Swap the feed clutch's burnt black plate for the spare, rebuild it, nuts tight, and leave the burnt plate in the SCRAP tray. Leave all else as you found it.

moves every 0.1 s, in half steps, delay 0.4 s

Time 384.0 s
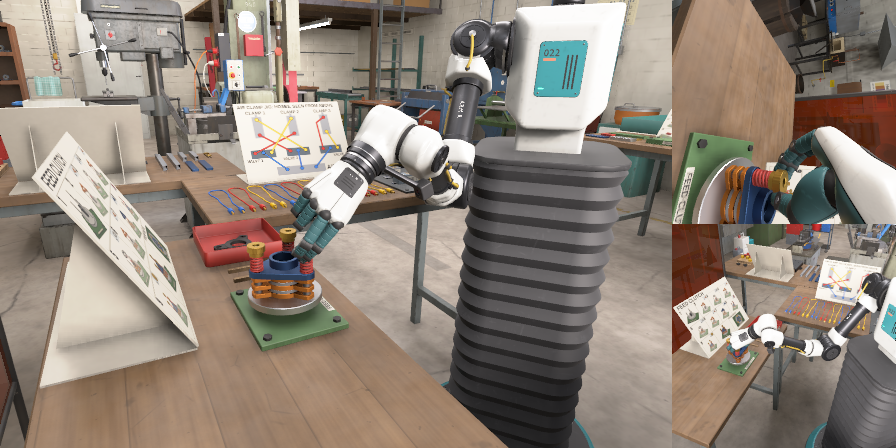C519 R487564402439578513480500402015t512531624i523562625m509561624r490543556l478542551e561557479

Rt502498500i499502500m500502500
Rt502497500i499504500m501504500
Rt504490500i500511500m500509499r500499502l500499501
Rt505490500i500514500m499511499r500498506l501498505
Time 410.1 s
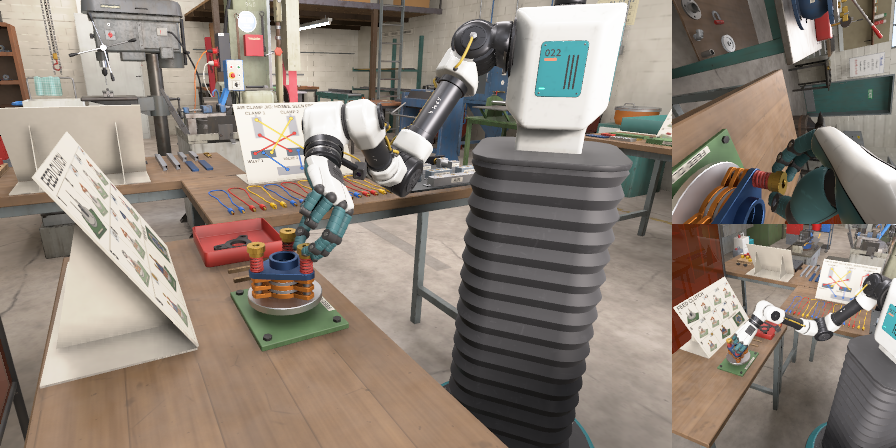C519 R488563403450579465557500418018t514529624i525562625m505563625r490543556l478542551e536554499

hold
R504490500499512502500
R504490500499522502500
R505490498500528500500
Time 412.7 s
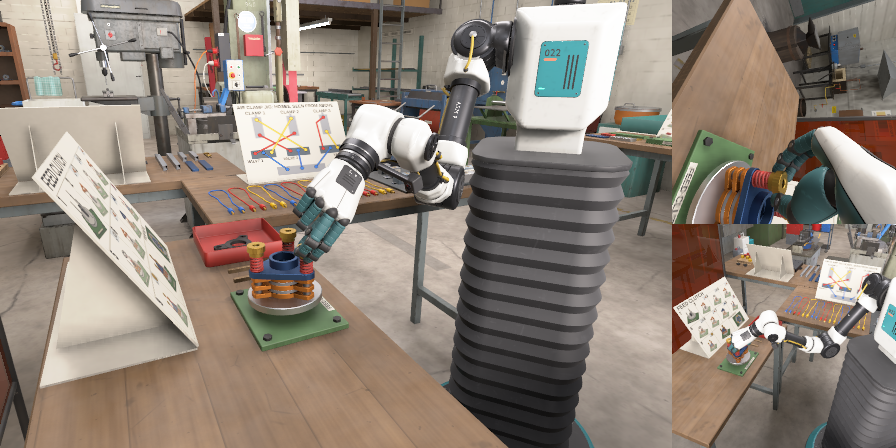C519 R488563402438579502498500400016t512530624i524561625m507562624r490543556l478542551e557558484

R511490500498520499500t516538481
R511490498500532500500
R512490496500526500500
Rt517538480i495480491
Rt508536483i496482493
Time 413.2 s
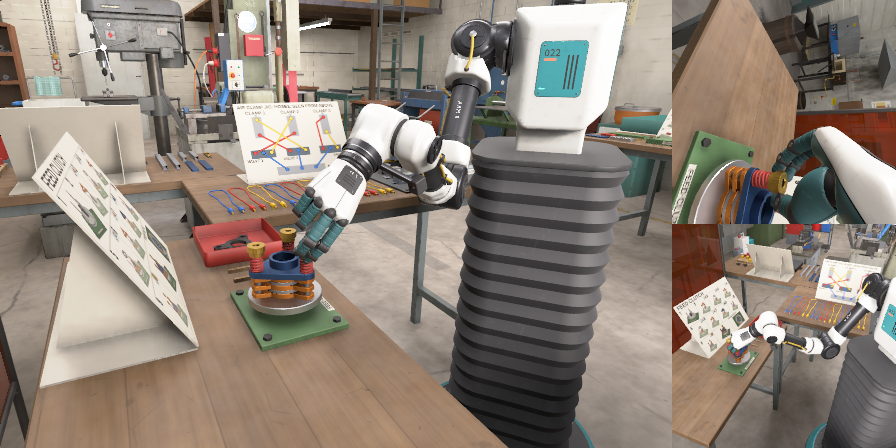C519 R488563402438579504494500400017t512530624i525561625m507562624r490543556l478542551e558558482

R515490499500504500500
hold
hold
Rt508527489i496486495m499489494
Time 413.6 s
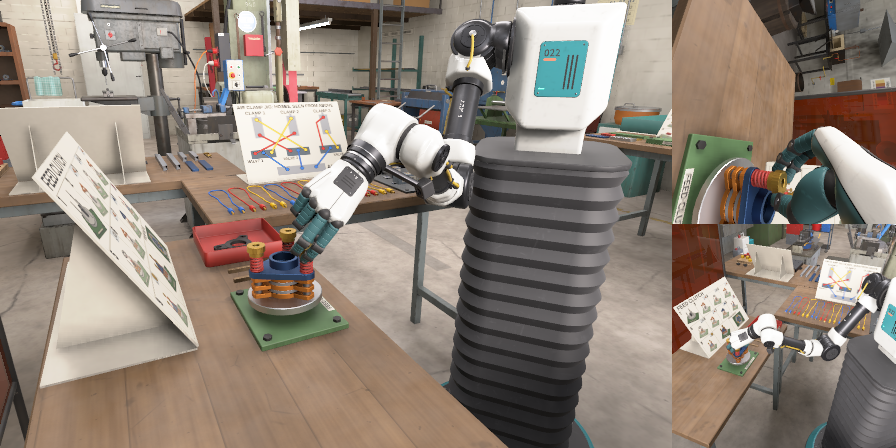C519 R488563402440579512480500402015t512530624i525562625m507560624r490543556l478542551e561557479

Rt503510498i499495499m500496499
Rt500499500i500501500m500501500
Rt500497500i501503500m500503500
Rt501496499i500505499m500504499
Rt504490499i499512499m500512499r500500503l501498502
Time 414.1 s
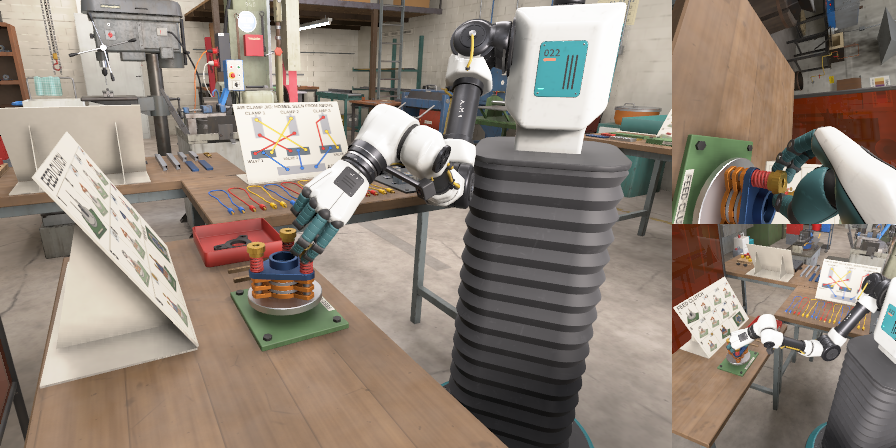C519 R488563402440579513479500402015t510531623i525561625m506560624r490543556l478542551e561557478

Rt505491500i498509500m500510500r500499504l500499503
Rt504494501m500507501r500498507l501498506
Rt502499501r500499504l500499503
Rt501501501r499500504
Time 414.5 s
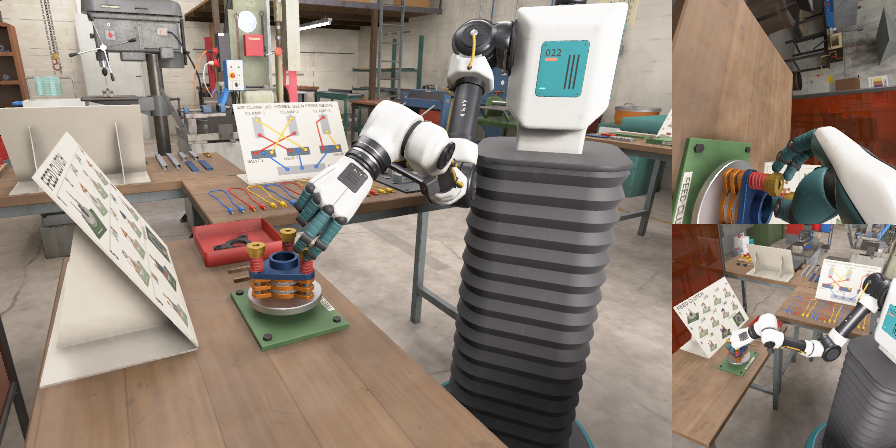C519 R489562402440579513479499402023t509527624i526565625m506564624r490543556l478542551e562556478

Rt501501500r500500502l500500502
Rt501501500r500500502
R504498501500498500500r500500502
R503498503500486500500r500500502l500500502
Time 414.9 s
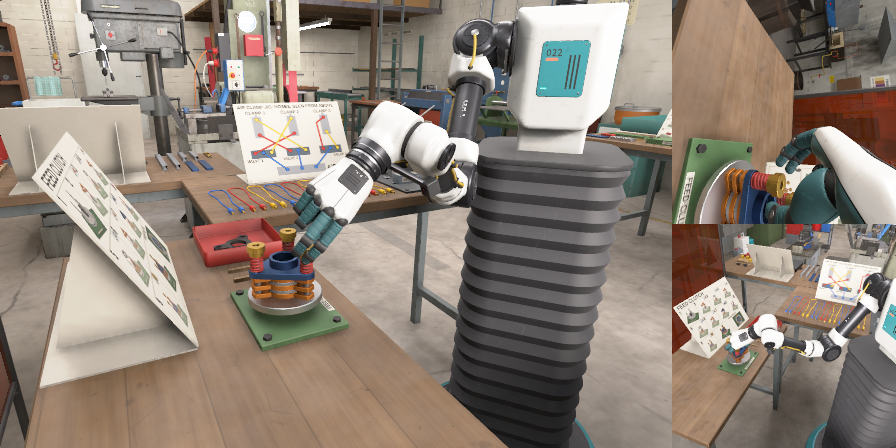C519 R489562402440579513478500402041t514518624i524574625m506574625r490541562l479540556e562556478

R500498504499472502500r500499501
R502496507499466502500r500499501
R502496507500466500500l501499501
R502496505500464500500
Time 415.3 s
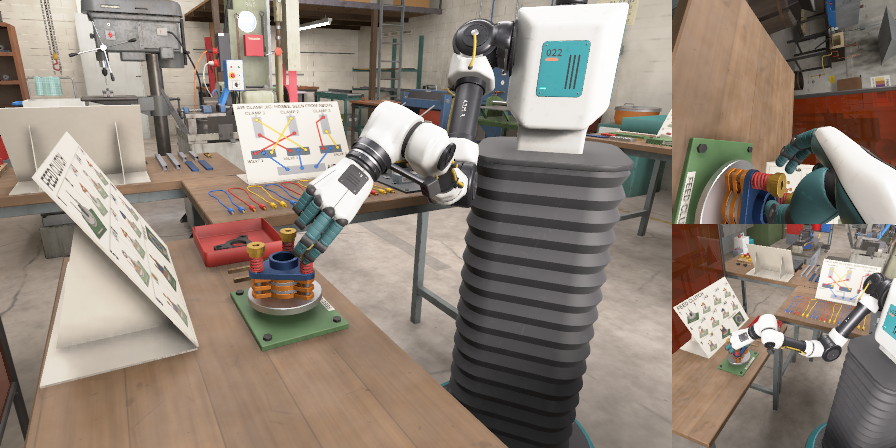C519 R489563402440579513479500402039t515520624i524574625m506574625r490541565l478540558e562556478

R503496503500464500500
R502498505498464499500
R502498505499466497500
R503496503500478500500
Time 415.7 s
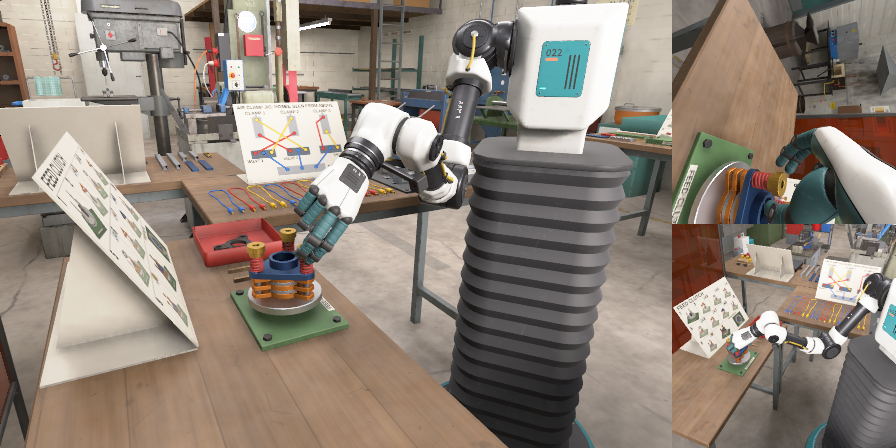C519 R489563402438579500500500400039t515520624i524574625m506574625r490540566l478539559e557558484

R504496501500492500500
hold
hold
hold
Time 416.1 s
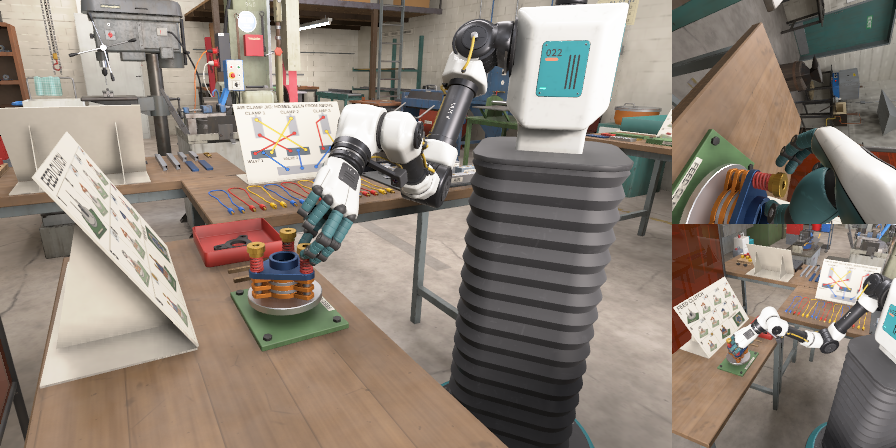C519 R489563402440579484525500403039t515520624i524574625m506574625r490540566l479539560e549559491

hold
R499498502
R499498502
hold
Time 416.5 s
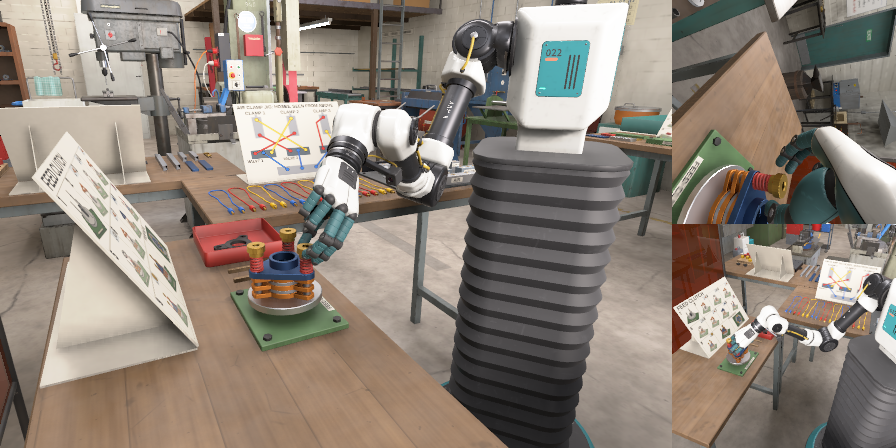C519 R489563402441579482529500404039t515520624i524574625m506574625r490540566l479539560e548558492

hold
R502496501t500505500i500496500m500495500
R499494502
Ri500496500m500495500
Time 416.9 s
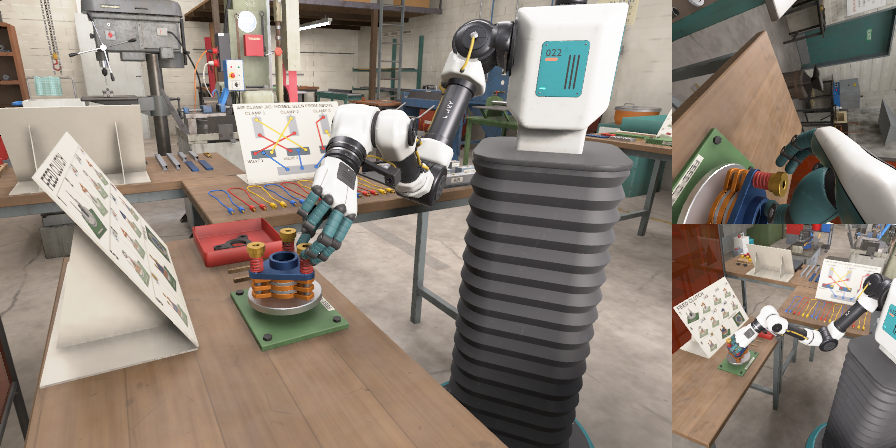C519 R489563403441579482528500404039t515520624i524574625m506574625r490540566l479539560e548558492

Rt500504500i500496500m500495500
Rt500504500i500496500m500495500
Rt500504500i500496500m500495500
Rt500504500i500496500m500499500
Rt500504500i500501500
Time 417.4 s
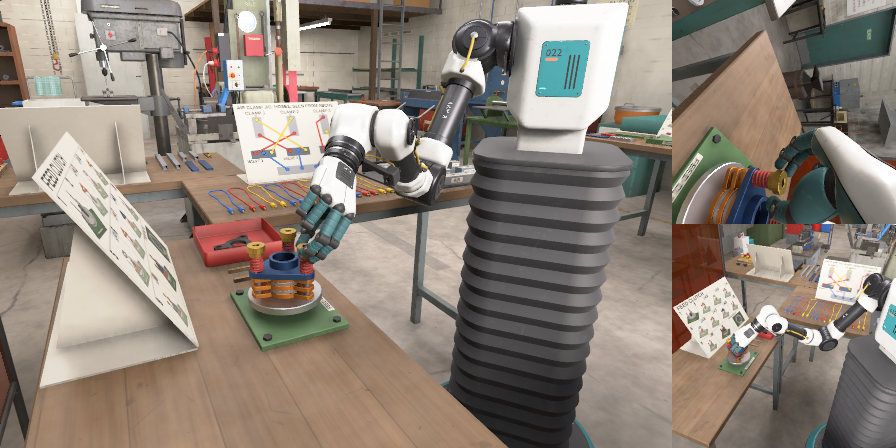C519 R488563403441579482528500404030t515524624i524570625m506569625r490540566l479539560e547558492

Rt501513496i499494498m499493497r500500499l500501499
Rt503527490i498487496m499485494r500500497l500500497
Rt505537482i497480493m499479490l501500497
Rr500500497l501500497
Rt504536483i497481493m499479490r500500497l501501497
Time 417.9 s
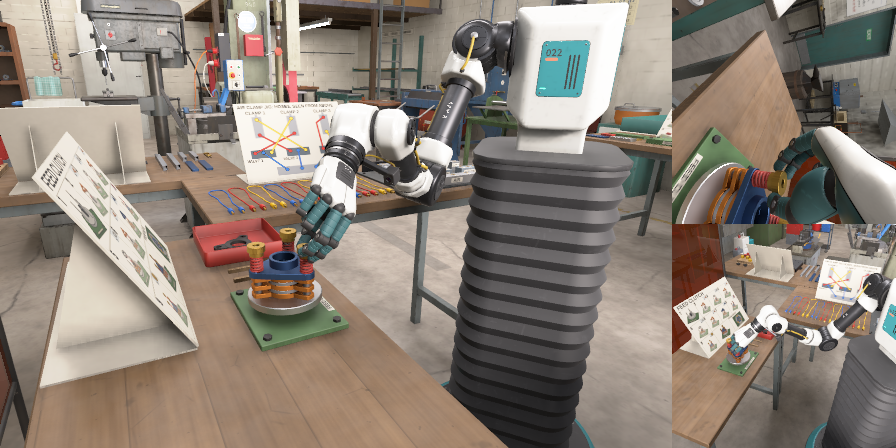C519 R488563403441579482528500404023t515528625i524567625m506566626r490540566l479539560e547558492

Rr500500497
R504494500500502500500r500500497l500500498
R505494498500514500500r500500497l500500498
R506494496500526500500
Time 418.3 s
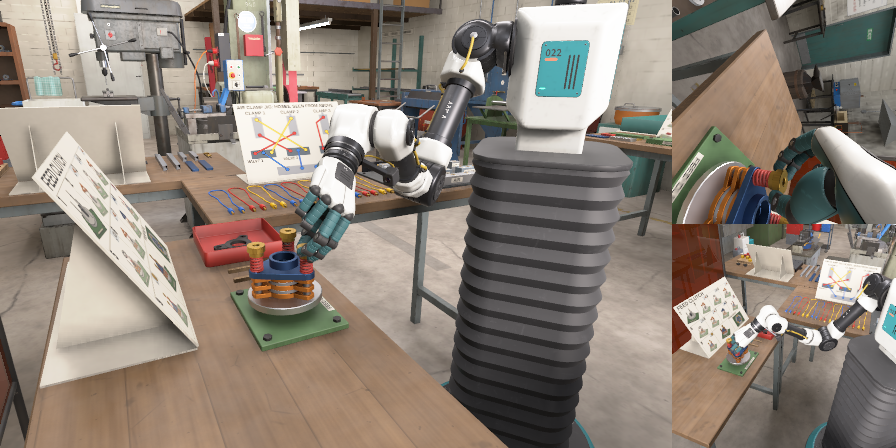C519 R488563403441579483528500404018t515531624i524565625m506564625r490540563l479539556e547558492

R506494496497532501500
R504494495497532501500m501481491r500501498l500501498
R503492497499522502500t508537482i496483494
R504492500
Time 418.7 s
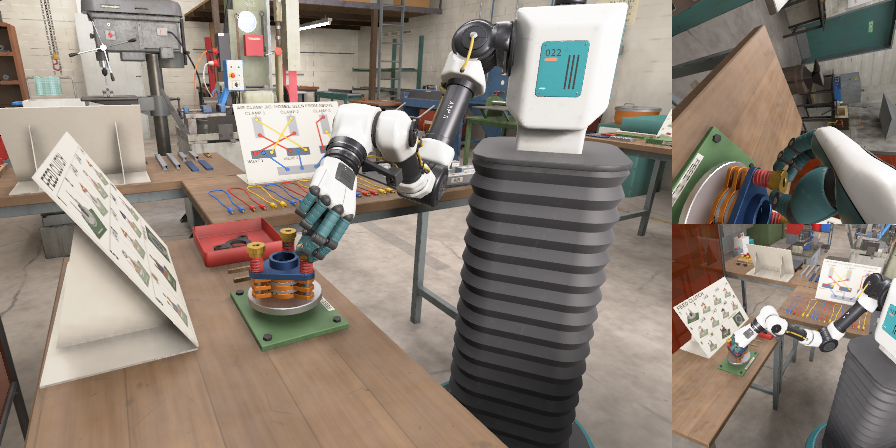C519 R488563403440579487522501403018t514531624i525564625m505563625r490540559l479540553e549558491

Rr499501499l500501499
hold
R506492502500502500500
R506492500500512500500t509537482r500502499
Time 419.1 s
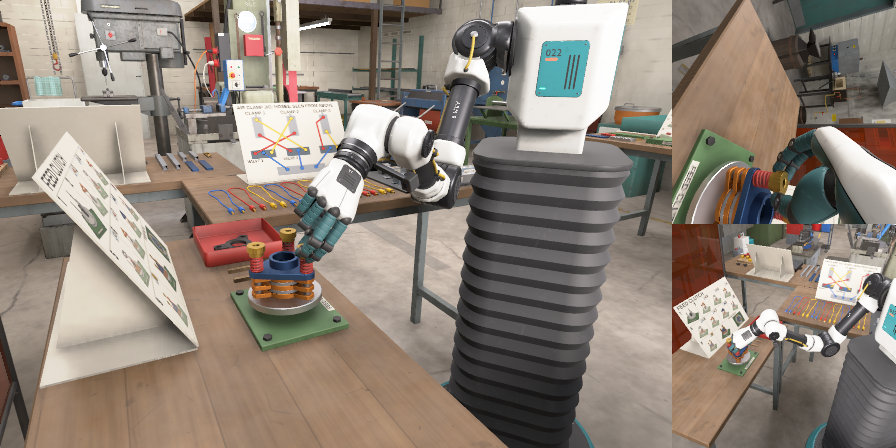C519 R488563402438579497505500400017t512530624i525563624m508563625r490541557l479541551e555558485

R505492498500522500500
R505492498500526500500
R505492498499526502500t511538481
R507492498499518502500
R506492500
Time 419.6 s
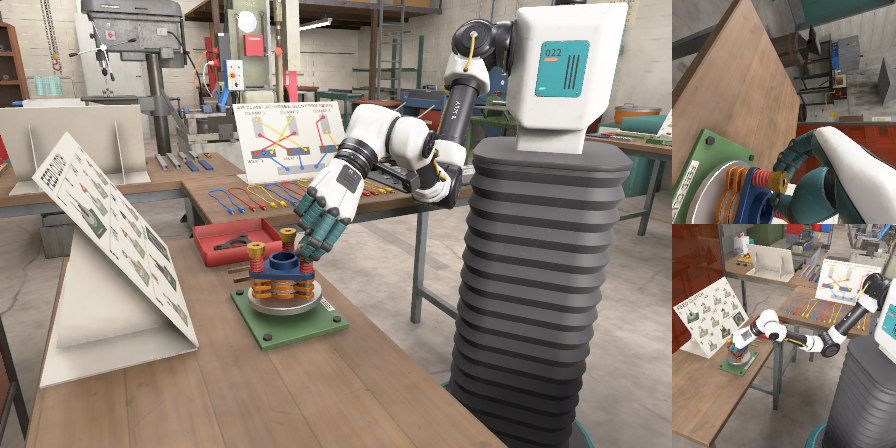C519 R488563402438579499502500400017t512531624i524563624m508563625r490542556l478542551e556558484

Rt514538481i497485494
hold
R506492500500504500500
R506492500500514500500t515538481
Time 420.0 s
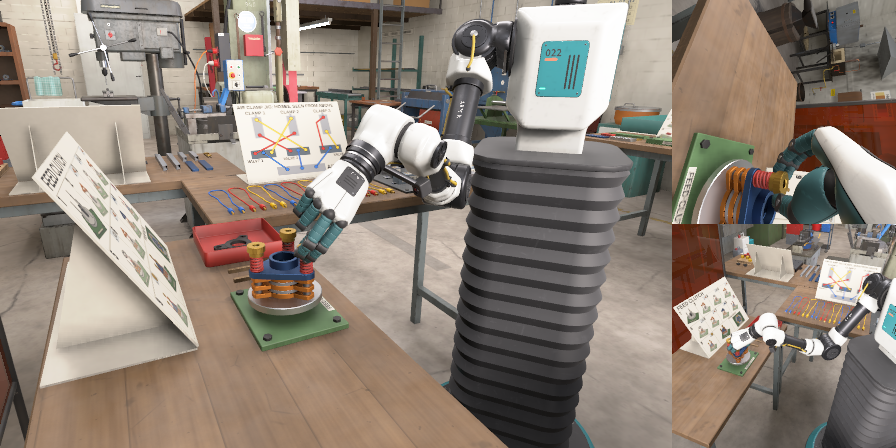C519 R488564402439579508487500401017t510530624i524562624m509563625r490543556l478542551e560557480

R505492498500524500500
R505492498500530500500
R507490498500528500500t517539480m496481491
R509490499499518502500
hold
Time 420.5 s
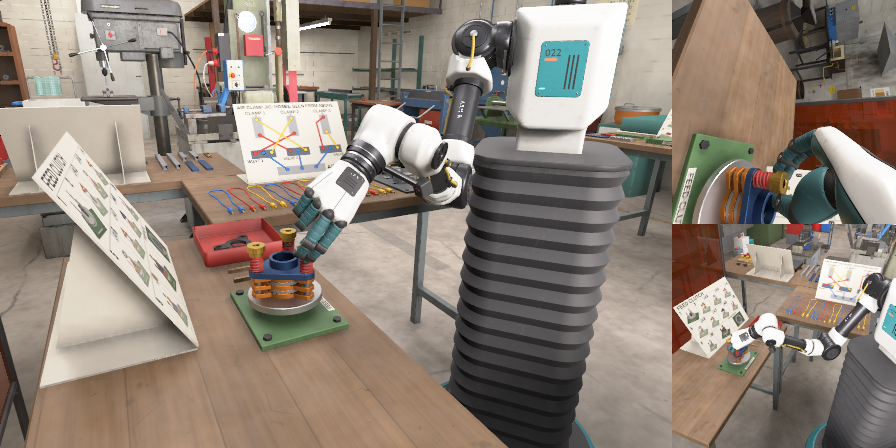C519 R488564402439579510484500401017t510530624i524562624m509563625r490543556l478542551e560557480

Ri497483494m501487494
hold
R512492496500502500500t512528488i497486495m501492496
Rt504510497i498495498m500497498
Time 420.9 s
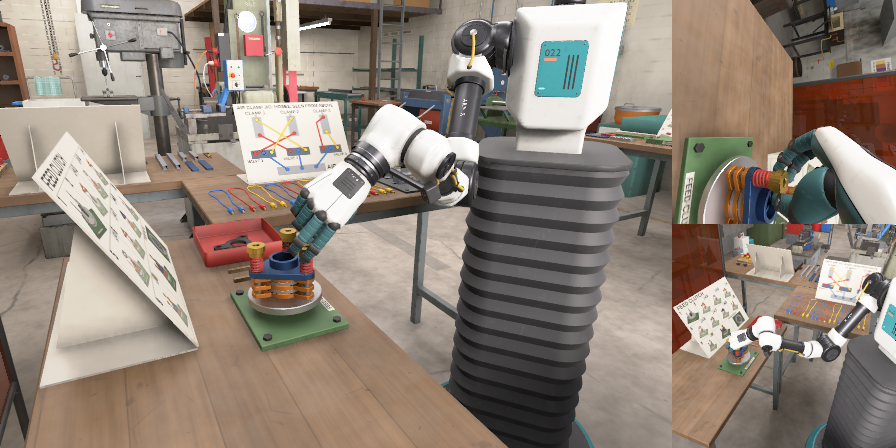C519 R488564403442579520468500405014t511531624i524563624m504559624r490543556l478542551e562555476

Rt499499500i499501500m499500500
Rt500497500i500503500m499502500
Rt501496499i500505500m499504499
R507492498t503488500i500513500m500512499r500498504l500499504
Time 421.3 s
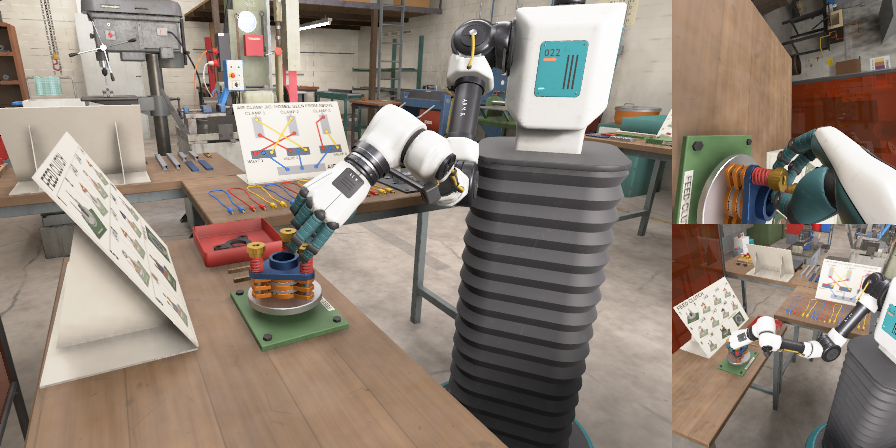C519 R487563403441579520468500405014t513532623i525564625m504559624r490543556l478542551e562555476

Rt504489500i499511500m502514499r500499504l500499503
Rt504491501i499504501m503511501r500498507l501498506
Rt502499501m503504501l500500503
Rm502499501r500500504l500500503
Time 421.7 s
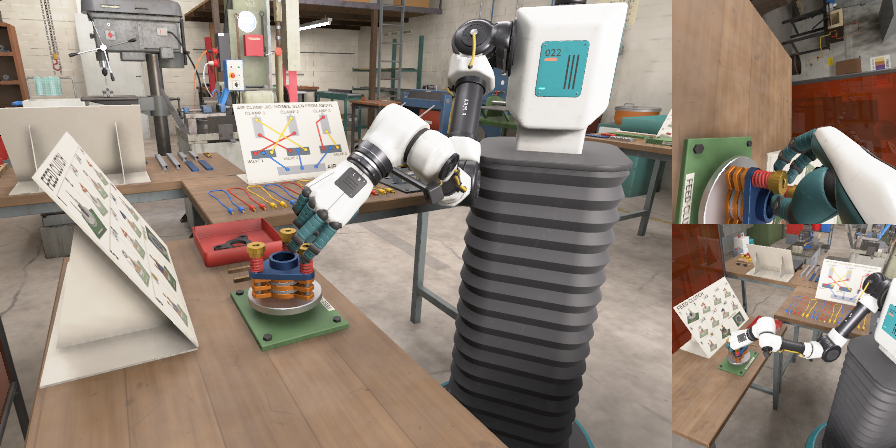C519 R489563402442579520467500406022t511527624i525567625m503563625r490543556l478542551e563555475

Rr500500502l500500502
Ri500499500r500500502
R504496501500498500500
R504498501500486500500r500500502l500500501
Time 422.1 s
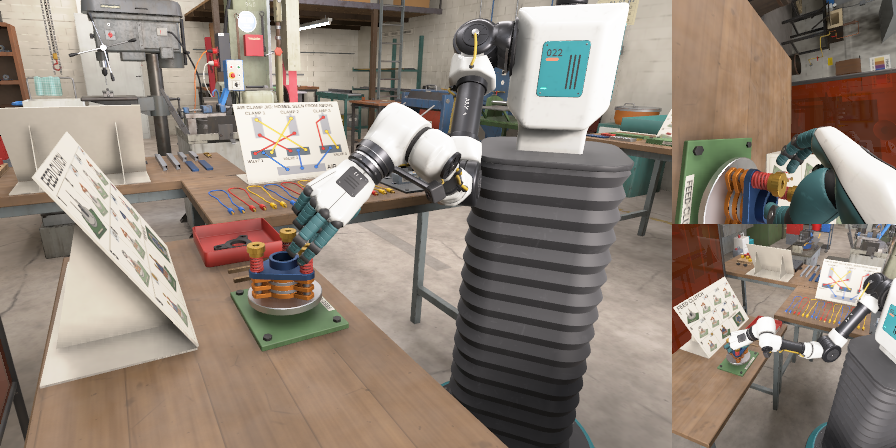C519 R489563402442579520467500406044t515517624i524575625m505576625r490541562l478540556e563555475

R503498503500474500500
R502496507500466500500
R502496507500464500500
R502496505500464500500l501499501
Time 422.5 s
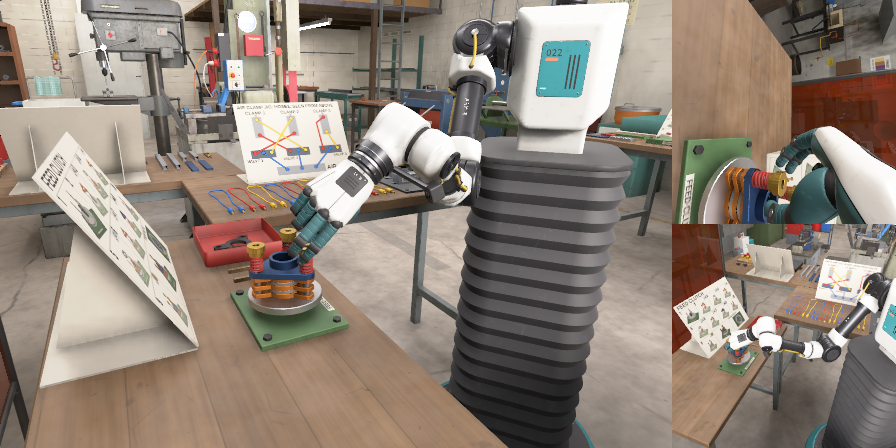C519 R489563402442579520468500405040t515519625i524574626m506574625r490541565l478540558e563555475

R503496503498464499500
R503496503498464499500
R502496505500464500500
R502496505500466500500
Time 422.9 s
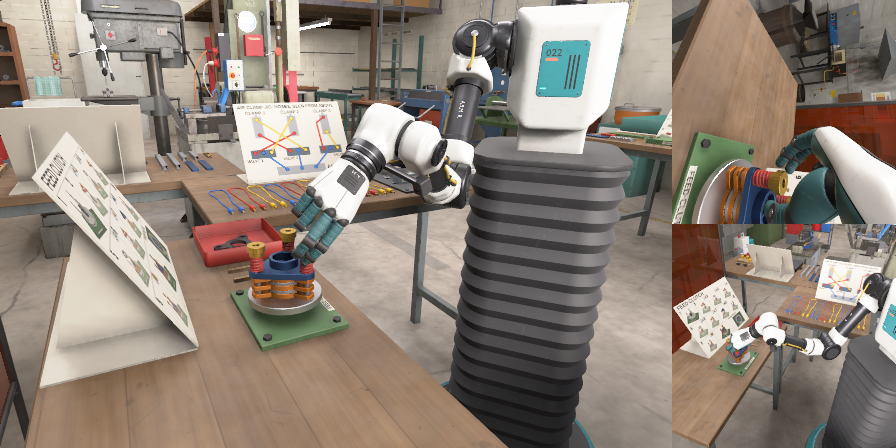C519 R489563403439579506491501400040t515519625i524574626m506574625r490541566l478540559e559557481

R502498505500466500500
R502496505500464500500
R502496505500464500500
R502496505498464499500
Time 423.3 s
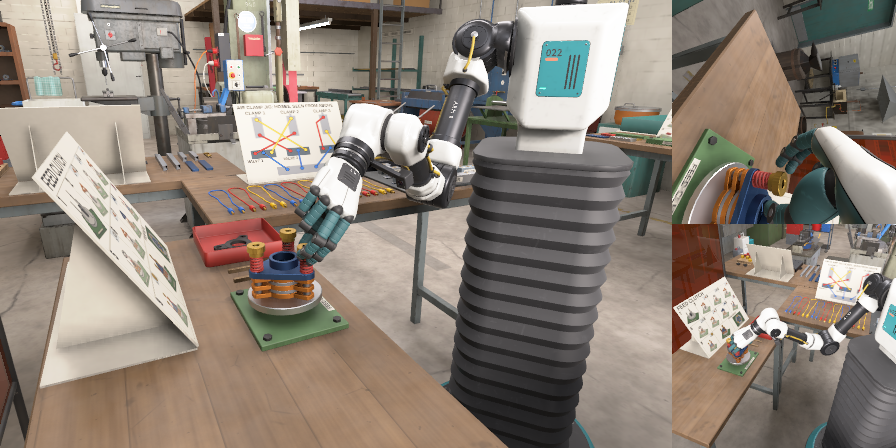C519 R489563402439579490517500401040t515519625i524574626m506574625r490541566l479539560e553559487

R500498504499466497500
R500496504501480498500
R501496503500492500500
hold
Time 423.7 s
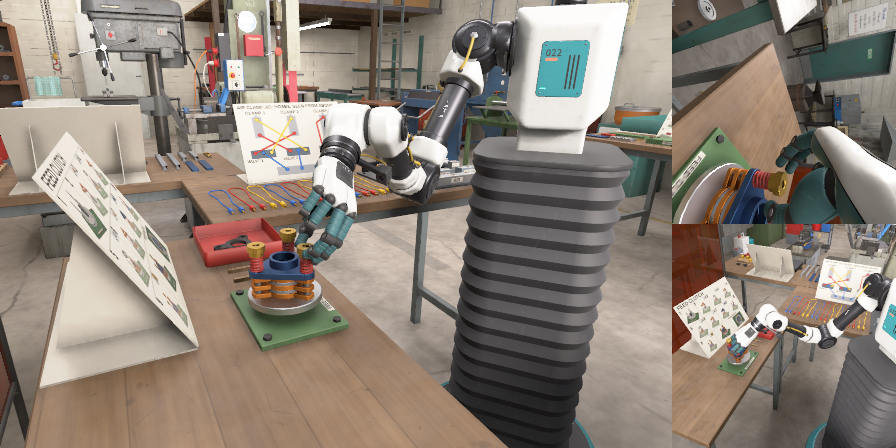C519 R489563403443578475541501409040t515519625i524574626m506574625r490541566l479539560e544558494

hold
hold
R502496501
Rt500506500i500494500m500495500
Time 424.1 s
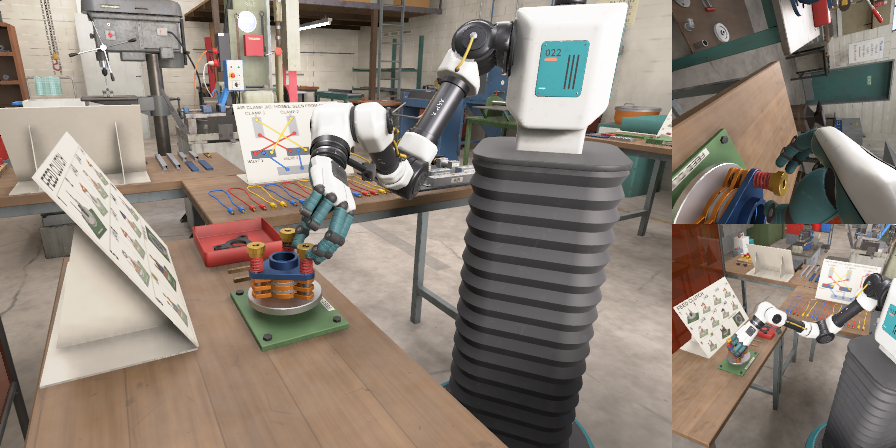C519 R489563403447579468553500415040t515519625i524574626m506574625r490541566l479539560e538556498

R501494498
Ri500494500m500495500
Rt500505500i500494500m500495500
Rt500505500i500494500m500495500
Rt500505500i500494500m500495500
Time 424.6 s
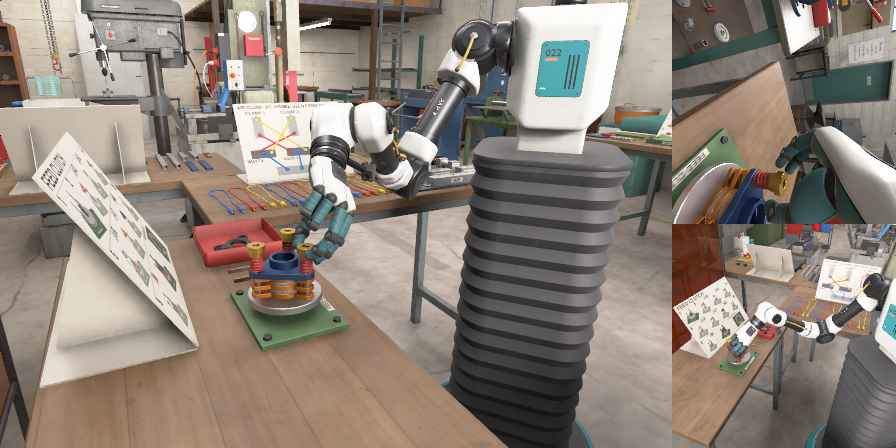C519 R489563403447579468552500415035t515522625i524571626m506572625r490541566l479539560e538556499

Rt500501500i500499500m500495500
Rt500502499i500497499m500499500
Rt501517495i499490497m500493497r500500498l500500499
Rt503531488i497483494m499487494r500500497l500500497
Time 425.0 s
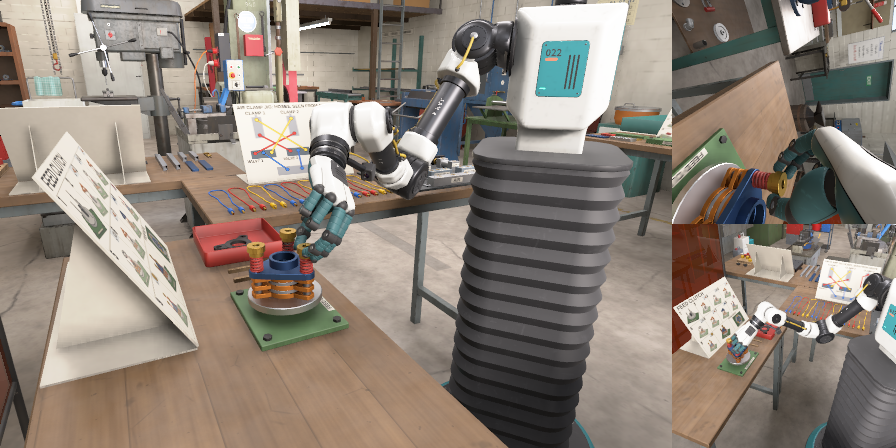C519 R489563403447579468552500415024t515527625i524565626m506566625r490541566l479539560e538555498

Rm499487494l501500497
Ri497484494r500500497
Rm500487494r500500497l501501497
hold
Rr500500497
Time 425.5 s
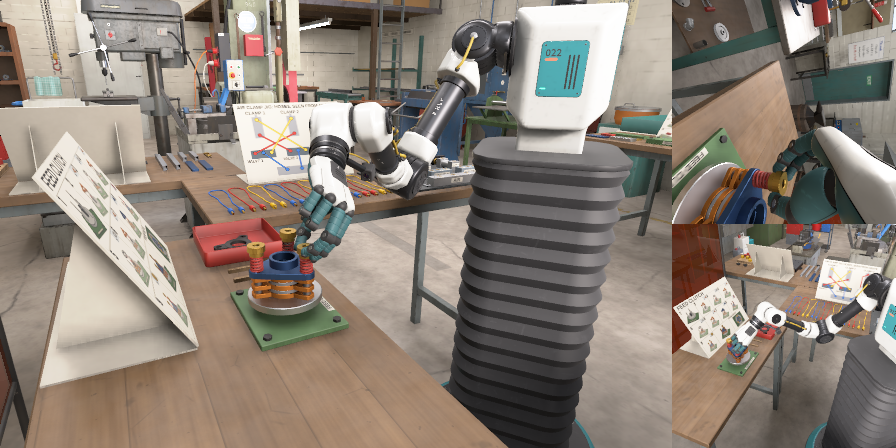C519 R488563403447579468552500415019t515529624i524563626m506563625r490541564l479539558e538555498

R504494500500508500500r500500497l500500498
R506494500500520500500
R507494498500530500500r500501497l500500498
R505494498500534500500t505532487i497482493m499485493l500501498
R505492498500528500500t507536484i497481493m499484492
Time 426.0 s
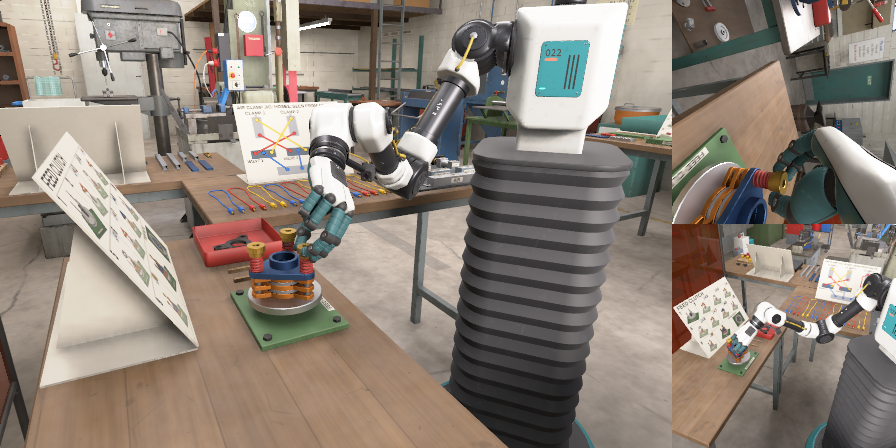C519 R488563403447579468552500415019t515530624i524563626m506563625r490540560l479540554e538555498

Rt509539481i497480492m499482491r499501499
R504492501499506502500t510540481i496481493m500483492r499501499l500501499
Rt511540481
Rr500501499
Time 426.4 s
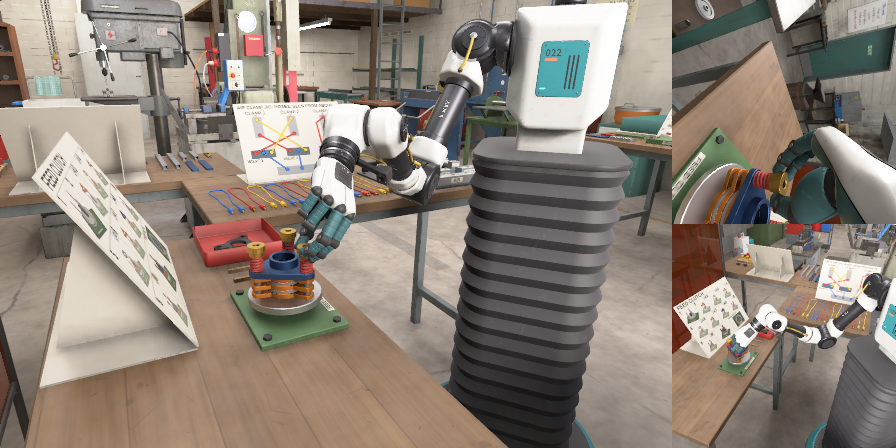C519 R489564402443579479534500406018t512529624i524561625m506563624r490541557l479540552e544558494

hold
R504492501499510502500
R504492500500524500500
R504492500500528500500t512540480i497481492
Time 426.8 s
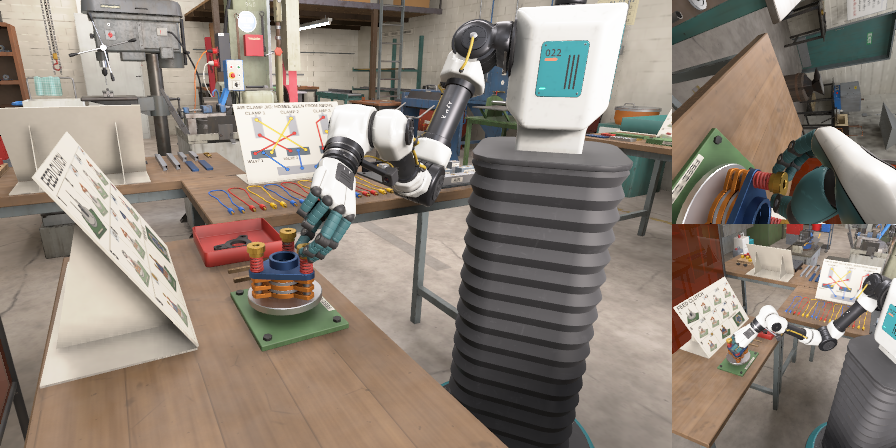C519 R489563402442579481530500405018t511529624i524561625m507563624r490542556l478541551e547558492

hold
R502492501499506502500
hold
Rt513541480m498482492
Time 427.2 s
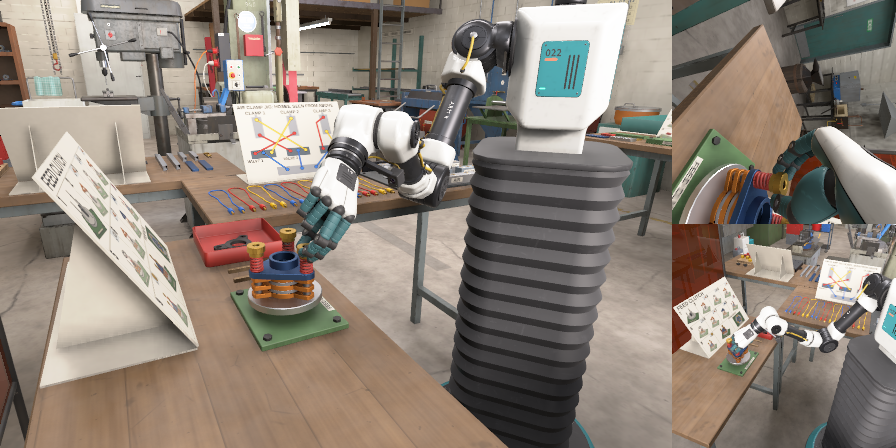C519 R489563402440579487521500402018t511529624i523561625m507563624r490543556l478542551e549558490

R502494501499510502500
R503494499500526500500
R503494499500528500500
R503494499499518502500
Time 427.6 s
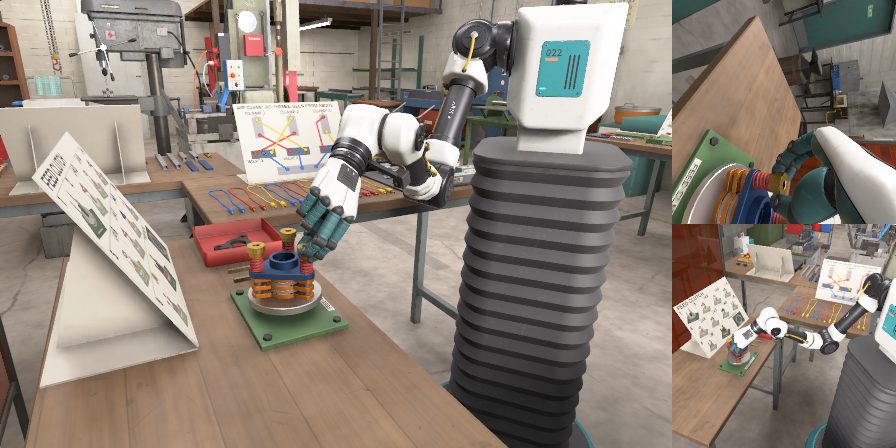C519 R489563402440579489518500402018t512529624i525560625m507563624r490543556l478542551e552559489

Rt515540479
hold
R506492502
R506492500502510501500
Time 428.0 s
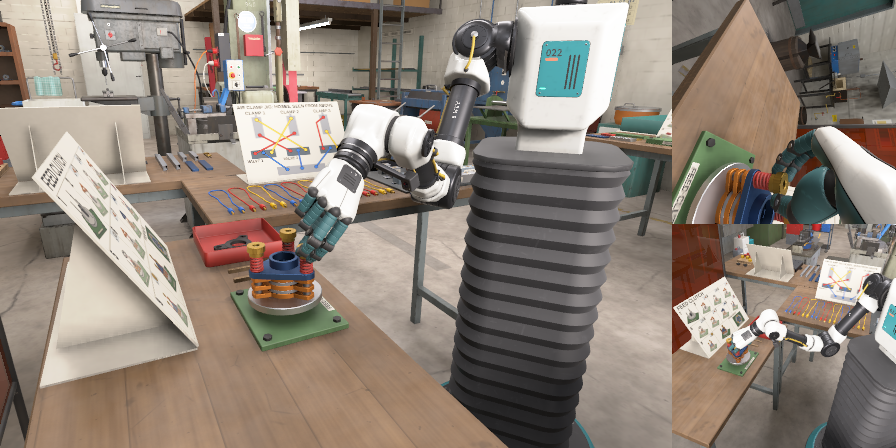C519 R489563402439579497505500400017t511529624i525560625m506562624r490543556l478542551e555558485

R507494498500526500500t515540480i495480492
R507494498500528500500
R507492498500518500500
hold
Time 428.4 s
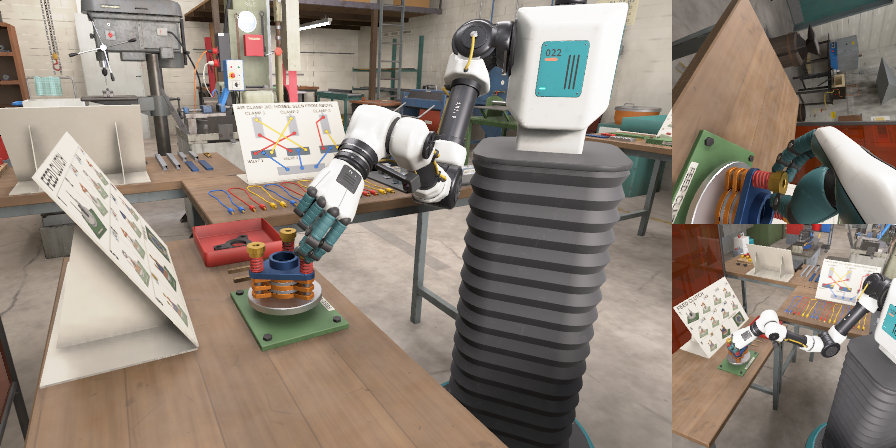C519 R488563402438579498503500400017t513530624i525561625m506562624r490543556l478542551e556558485

Ri498478491m500486493
hold
Rt509521493i498488496m500493497
Rt498500500i497499500m499500500
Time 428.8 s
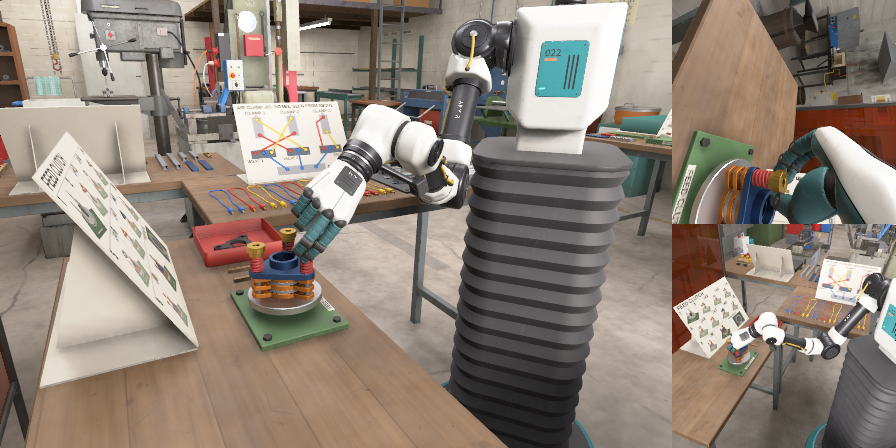C519 R488564402439579507490501401015t513531624i523562625m506560624r490543556l478542551e559557481

Rt498498500i497502500m499503500
Rt499496500i499504500m499504500
Rt502490499i500510499m500510500r500499502l500499501
Rt503490499i499511499m500513500r500497503l500498505
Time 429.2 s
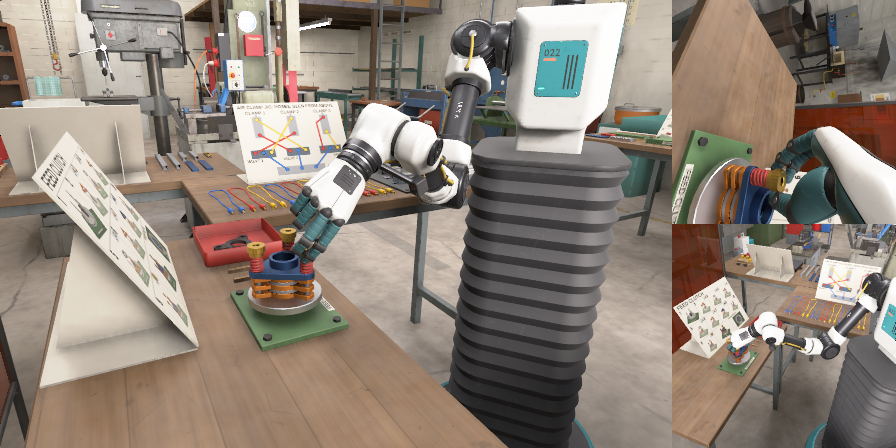C519 R487563402439579507489500401016t514530624i526562626m507560624r490543556l478542551e559557481

Rt503493500i499507500m501510501r500498506l500499504
Rt501499500i500502500m501503500r500499504l501498504
Ri500499500m500499500l501499504
Rt500502500m500498500r500500502l501499504
